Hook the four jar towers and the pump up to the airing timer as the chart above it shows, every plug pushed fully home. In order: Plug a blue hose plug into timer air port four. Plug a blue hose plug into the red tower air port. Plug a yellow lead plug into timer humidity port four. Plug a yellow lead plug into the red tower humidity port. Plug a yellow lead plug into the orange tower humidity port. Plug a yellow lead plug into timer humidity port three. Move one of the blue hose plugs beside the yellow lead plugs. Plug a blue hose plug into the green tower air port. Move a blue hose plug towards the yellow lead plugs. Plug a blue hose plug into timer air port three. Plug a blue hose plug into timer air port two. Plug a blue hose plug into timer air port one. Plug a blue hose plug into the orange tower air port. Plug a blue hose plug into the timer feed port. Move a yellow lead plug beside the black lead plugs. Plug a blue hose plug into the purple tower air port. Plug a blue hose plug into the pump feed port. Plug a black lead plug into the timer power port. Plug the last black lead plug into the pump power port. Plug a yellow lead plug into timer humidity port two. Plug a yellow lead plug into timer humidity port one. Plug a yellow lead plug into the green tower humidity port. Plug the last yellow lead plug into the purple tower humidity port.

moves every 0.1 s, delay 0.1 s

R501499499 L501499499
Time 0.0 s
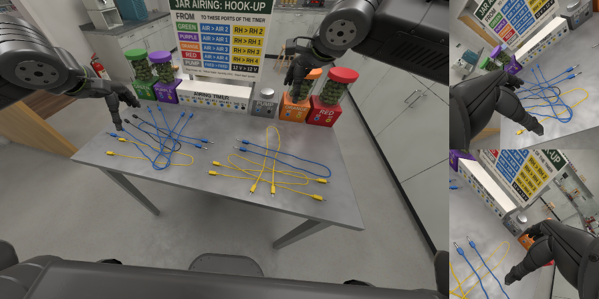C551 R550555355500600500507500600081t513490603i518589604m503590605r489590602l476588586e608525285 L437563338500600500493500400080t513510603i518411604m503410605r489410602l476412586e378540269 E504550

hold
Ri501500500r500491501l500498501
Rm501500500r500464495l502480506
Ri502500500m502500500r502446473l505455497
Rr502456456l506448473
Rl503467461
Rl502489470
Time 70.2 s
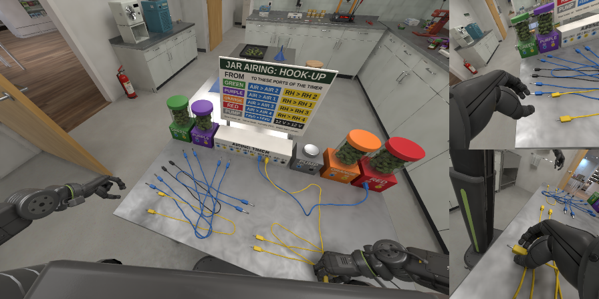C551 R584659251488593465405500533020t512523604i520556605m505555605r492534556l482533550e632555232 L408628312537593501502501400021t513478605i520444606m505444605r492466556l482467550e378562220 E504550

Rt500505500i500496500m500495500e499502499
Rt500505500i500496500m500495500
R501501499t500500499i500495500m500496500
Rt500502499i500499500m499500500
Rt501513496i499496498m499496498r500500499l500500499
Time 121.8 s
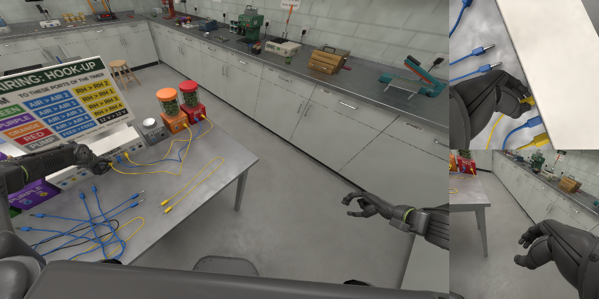C551 R606628297463593506517500599021t512523604i520557605m505556605r492533556l482533551e628533222 L360651360520566572549430551009t509472603i519451606m504450605r492464547l482465542e384566281 E504550

L497481480t501501499i501498499
L501464466t501502499i500496499m500497499
L507452455500502500500t502505500i500495500m501495499r500500503l500500502
L518449452498512503500t502504501m501496500r500501503l500501503
L526454454496524506500t503502502m501498501r500502506l501502505
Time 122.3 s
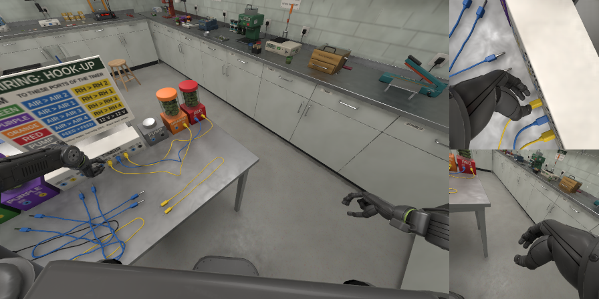C551 R606628296463593506517500599021t512523604i520557605m505556605r492533556l482533551e628533221 L360643351520566572549430551016t509475603i519446605m504446605r492464547l482465543e378559269 E504550

L530467463494535509500r500501503l500501503
L531480471493541511500r500500503
L530489478494544513500r500500502l500500501
L530494480495546514500l500500501
L529495481497546515500r500500502l500500501e500499480
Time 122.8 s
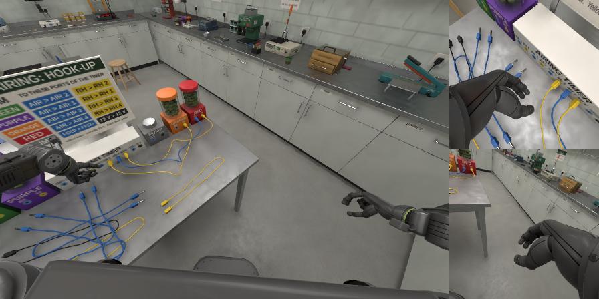C551 R606628297463593506517500599021t512523604i520557605m505556605r492533556l482533551e628533222 L371631337538575555575440529021t512477605i520444605m505443605r492465553l482467547e373554251 E504550

L529495481499546515500l500500501e500499479
L530496481501546515500r500500501l501500502e500500478
L530496481503546514500
L531496481505546514500
L531496481507546513500
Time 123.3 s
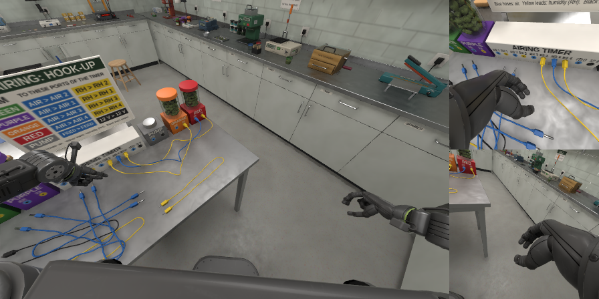C551 R606627297463593506517500599021t512523604i520557605m505556605r492533556l482533551e628533222 L383629329547585526588458477021t512477605i520444605m505443605r492466555l482467550e373553243 E504550

L531496481509546512500
L530496480510545511500
L530496480511545510500e502494475
L530497480512545508500
L531497480514546506500
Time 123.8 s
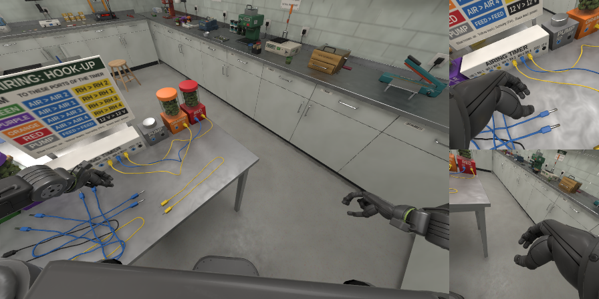C551 R606627297463593506517500599021t512523604i520557605m505556605r492533556l482533551e628533222 L395628321541591508562478425021t512477605i520444605m505443605r492466555l482467550e374551234 E504550

L530498479514545504500
L526497482513540503500
L521497486511532502500
L513498492508520501500
hold
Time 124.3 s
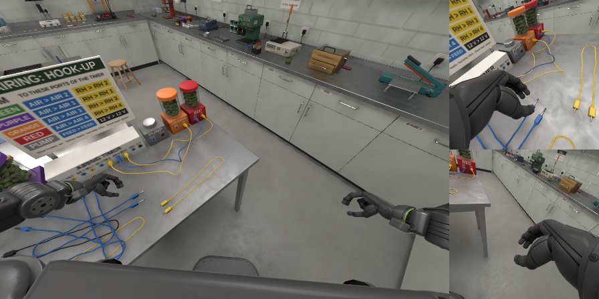C551 R606627297463593506517500599021t512523604i520557605m505556605r492533556l482533551e628533222 L406627313537593501511496401021t512477605i520444605m505443605r492466555l482467550e374546230 E504550

L502500498502504499500
hold
hold
hold
hold
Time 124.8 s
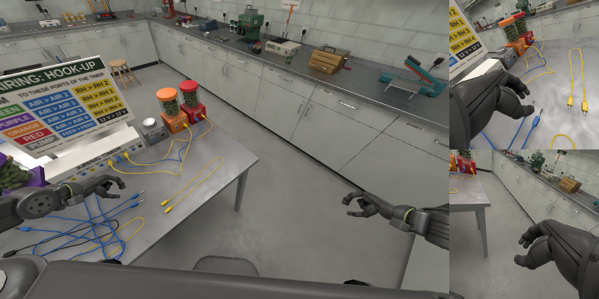C551 R606627297463593506517500599021t512523604i520557605m505556605r492533556l482533551e628533222 L408627312538593501502500400021t512477605i520444605m505443605r492466555l482467550e375544230 E504550

hold
B499504505
B497510513
B495518523
B492525532
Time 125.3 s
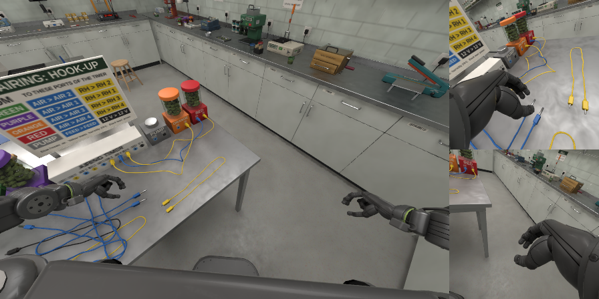C551 R606628297463593506517500599021t512523604i520557605m505556605r492533556l482533551e627533221 L407627312537593501502500400021t512477605i520444605m505443605r492466555l482467550e373544230 E504550

B490532542
B488538550
B486544558
B483549565
B481554571
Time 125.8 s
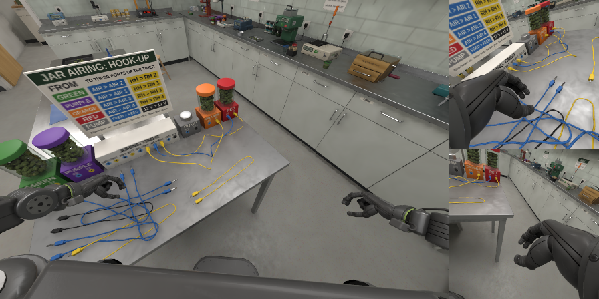C551 R606628297463593506517500599021t512523604i520557605m505556605r492533556l482533551e628533221 L408627312538593501502500400021t512477605i520444605m505443605r492466555l482467550e374544230 E504550

B480557575
B479560579
B478562583
B478564584
B477564584
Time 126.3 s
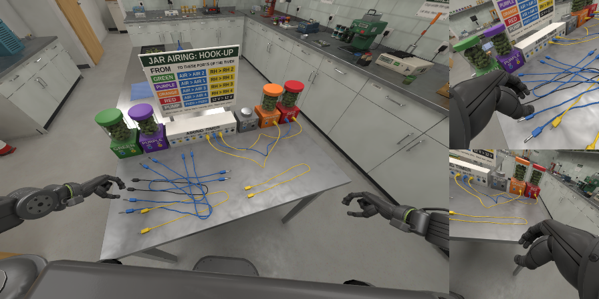C551 R606627296463593506516500599021t512523604i520557605m505556605r492533556l482533551e625533224 L408627312538593501502500400021t512477605i520444605m505443605r492466555l482467550e371544225 E504550

B477563584
B478561582
B479559579
B480556574
B482552569
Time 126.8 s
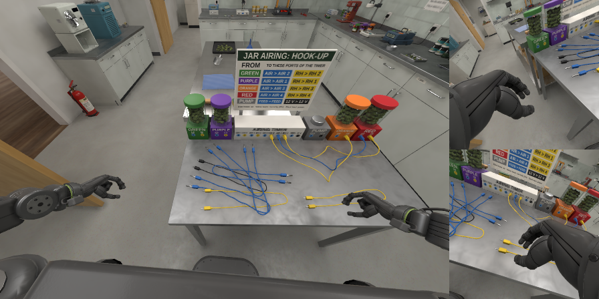C551 R607627296463593506517500599021t512523604i520557605m505556605r492533556l482533551e629533221 L408627312538593501502500400021t512477605i520444605m505443605r492466555l482467550e375544230 E504550

B484548563
B486543556
B489536548
B491530539
B493523530
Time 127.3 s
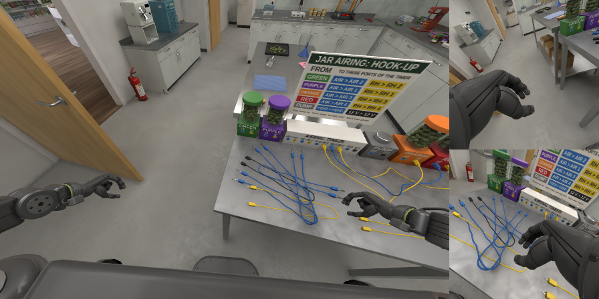C551 R607627297464593506517500599021t512523604i520557605m505556605r492533556l482533551e630533222 L408628312538592501502500400021t512477605i520444605m505443605r492466555l482467550e376544230 E504550

B495516520
B498508510
hold
hold
hold
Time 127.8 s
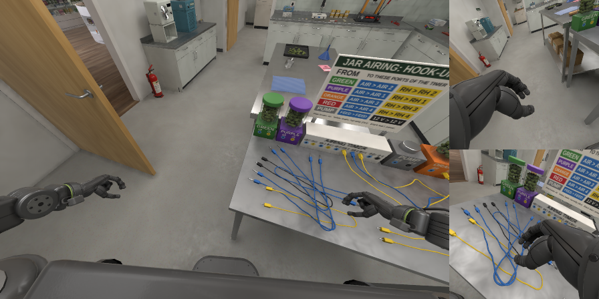C551 R607627297463593506517500599021t512523604i520557605m505556605r492533556l482533551e629533222 L408627312538593501502500400021t512477605i520444605m505443605r492466555l482467550e375544231 E504550

hold
L499500499
hold
hold
hold
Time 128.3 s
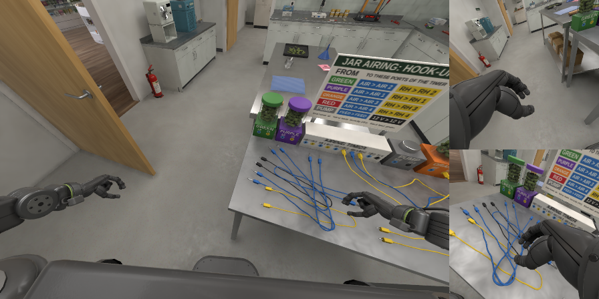C551 R606627297463593506517500599021t512523604i520557605m505556605r492533556l482533551e628533222 L408627312538593501502500400021t512477605i520444605m505443605r492466555l482467550e375544230 E504550

R501500501500501500500
R501501510500508500500
R502502522500517500500
R503503537500528500500
R505504549500537500500
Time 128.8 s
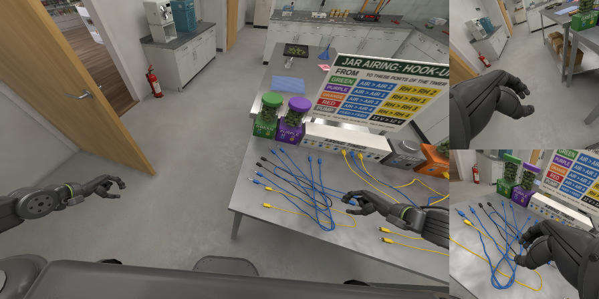C551 R607628298464593508520500598021t512523604i520557605m505556605r492533556l482533551e629535222 L408627312538593501502500400021t512477605i520444605m505443605r492466555l482467550e374544230 E504550

R505505557500543500500
R506505561500546500500
R505504563501548499500
R505504563501548499500
R505504563501548499500
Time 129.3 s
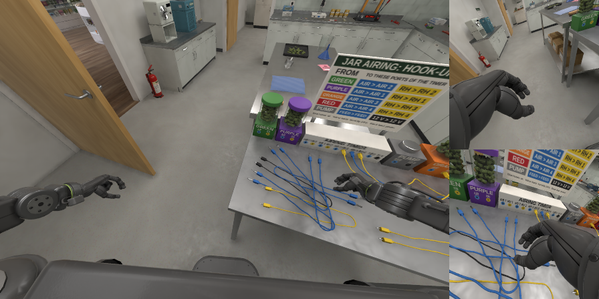C551 R609630321472593525570501571021t512523604i520557605m505556605r492533556l482533551e632553233 L408627312538593501502500400021t512477605i520444605m505443605r492466555l482467550e374544230 E504550

R504504561501547499500
R503504553500541499500
R500504544500535499500e476527561
R499504537500529499500e476502562
R501506536500528499500e473482567
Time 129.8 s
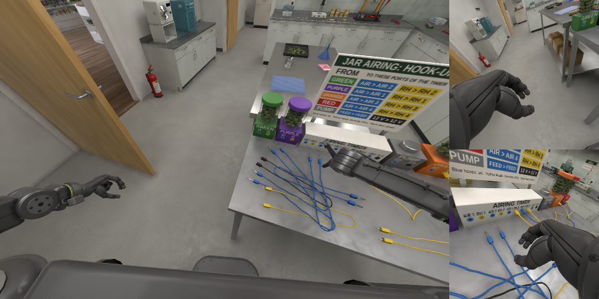C551 R612632344491593536598501520021t512523604i520557605m505556605r492533556l482533551e626570258 L408627312538593501502500400021t512477605i520444605m505443605r492466555l482467550e375544230 E504550

R505513544500531499500e462482574
R508520548500531498500e452493572
R507527541501524498500e453507558
R504527529501515498500
R502520514
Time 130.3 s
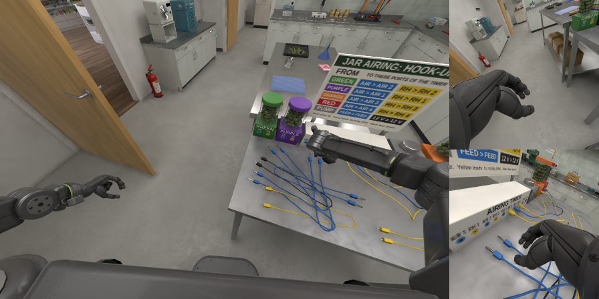C551 R614639360506593536598501481021t512523604i520557605m505556605r492533556l482533551e612567285 L408627312538593501502500400021t512477605i520444605m505443605r492466555l482467550e375544230 E504550

hold
hold
R501502499
hold
hold
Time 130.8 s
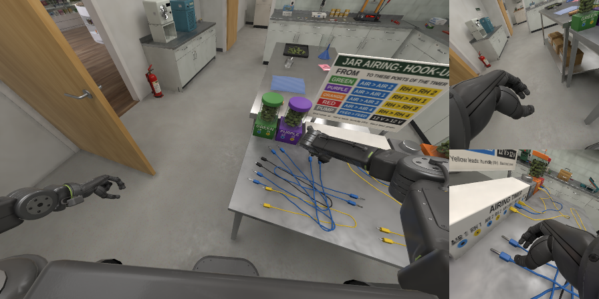C551 R615644364510593536597500475021t512523604i520557605m505556605r492533556l482533551e607570290 L408627312538593501502500400021t512477605i520444605m505443605r492466555l482467550e375544230 E504550

R501511504500502501500
R502522507500503501500
R503531511
R503534512500503500500
R503531511
